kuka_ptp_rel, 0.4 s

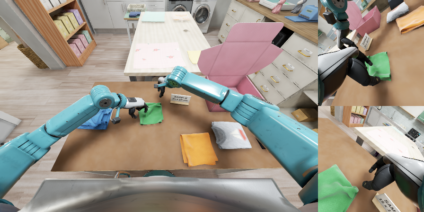R joints 66 17 -71 80 38 -61 56, 580 -6 887, -5 20 -98, 98 19 -2, 20, tips 15 22 124, 15 72 125, 6 43 74. L joints 39 39 -48 116 53 -65 0, 432 99 883, 0 -5 -100, -57 82 -4, 28, tips 15 -17 124, 15 -77 125, 7 -44 75. Torso joints 320. Base. Head 0 54. Camera 136 0 1365, 58 0 -81, 0 -100 0

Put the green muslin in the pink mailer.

R: GRIP(20.1)
L: PTP_REL {A1 -1.24, A2 -1.70, A3 2.84, A4 0.00, A5 -7.07, A6 -1.50, A7 11.95}
